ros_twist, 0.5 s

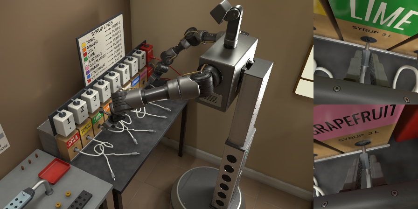R 691 -226 65, 56 5 -83, 8 -100 0, 17. L 646 341 63, 59 4 -80, 8 -100 0, 17. Camera -325 1288 1295, 41 -67 -62, -84 -53 1

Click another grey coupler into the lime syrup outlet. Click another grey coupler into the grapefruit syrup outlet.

right_twist: {linear: {x: 0.040, y: 0.002, z: 0.001}, angular: {x: 0.00, y: 0.00, z: 0.00}}
right_gripper: {position: 0.000}
left_twist: {linear: {x: 0.040, y: 0.004, z: 0.001}, angular: {x: 0.00, y: 0.00, z: 0.00}}
left_gripper: {position: 0.000}
